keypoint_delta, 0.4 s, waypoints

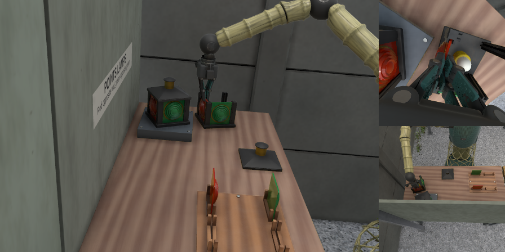R 115 595 1640, 0 100 0, 97 0 26, 3. Base. Camera 1572, 3 41 91, 100 -8 0

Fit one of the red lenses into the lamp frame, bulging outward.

R500502499481499496520499506 B500500500
